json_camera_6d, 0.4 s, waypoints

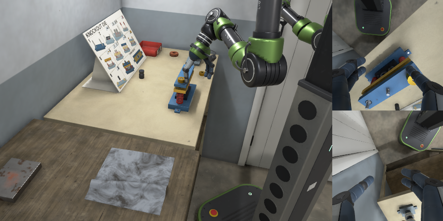R 514 -359 1468, -4 83 56, -50 47 -73, 60, tips 0 -39 145, 12 38 146, -12 38 146. L 127 -137 1159, -4 83 56, -87 25 -43, 87, tips 0 49 146, 12 -55 146, -12 -55 147. Base. Camera 671, 4 -83 -56
{"right": {"position": [0.514, -0.359, 1.468], "rotation": [0.867, 0.309, -0.391, -0.497, 0.466, -0.732], "gripper": 0.060, "thumb": [0.000, -0.039, 0.145], "index": [0.012, 0.038, 0.146], "middle": [-0.012, 0.038, 0.146]}, "left": {"position": [0.127, -0.137, 1.159], "rotation": [0.496, 0.503, -0.708, -0.868, 0.252, -0.429], "gripper": 0.087, "thumb": [0.000, 0.049, 0.146], "index": [0.012, -0.055, 0.146], "middle": [-0.012, -0.055, 0.147]}, "base": [0.000, 0.000, 0.000]}

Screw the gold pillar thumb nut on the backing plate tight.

{"right": {"position": [0.513, -0.359, 1.467], "rotation": [0.867, 0.309, -0.392, -0.497, 0.466, -0.732], "gripper": 0.060, "thumb": [0.000, -0.040, 0.145], "index": [0.012, 0.037, 0.146], "middle": [-0.012, 0.037, 0.146]}, "left": {"position": [0.090, -0.144, 1.157], "rotation": [0.497, 0.504, -0.706, -0.867, 0.252, -0.429], "gripper": 0.101, "thumb": [0.000, 0.063, 0.144], "index": [0.012, -0.056, 0.147], "middle": [-0.012, -0.055, 0.147]}, "base": [0.000, 0.000, 0.001]}
